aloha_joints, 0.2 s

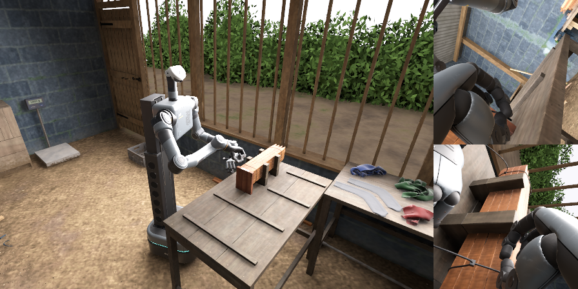R joints 37 40 -69 117 -3 -62 19, 543 -1 966, 60 -27 -76, 48 87 7, 0, tips 17 38 108, 24 51 109, 6 44 75, -13 41 66. L joints -1 16 -13 96 96 -66 -104, 462 22 840, 32 -67 -67, 12 73 -67, 0, tips 14 -43 106, 24 -48 109, 6 -45 63, -14 -43 56. Torso joints 729. Base. Camera 873 -1435 1815, -30 85 -44, 94 34 0
[-0.025, 0.273, -0.229, 1.671, 1.682, -1.147, -1.819, 0.00, 0.014, -0.043, 0.106, 0.024, -0.048, 0.109, 0.006, -0.045, 0.063, -0.014, -0.043, 0.056, 0.651, 0.701, -1.200, 2.037, -0.053, -1.079, 0.326, 0.00, 0.017, 0.038, 0.108, 0.024, 0.051, 0.109, 0.006, 0.044, 0.075, -0.013, 0.041, 0.066, 0.729, 0.000, 0.000, 0.000]

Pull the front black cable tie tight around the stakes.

[-0.027, 0.273, -0.228, 1.671, 1.683, -1.147, -1.821, 0.00, 0.018, -0.048, 0.103, 0.023, -0.041, 0.104, 0.006, -0.045, 0.063, -0.013, -0.043, 0.056, 0.602, 0.665, -1.299, 1.984, -0.360, -1.087, 0.356, 0.00, 0.017, 0.042, 0.108, 0.024, 0.050, 0.109, 0.006, 0.043, 0.075, -0.013, 0.041, 0.067, 0.729, 0.000, 0.000, 0.000]
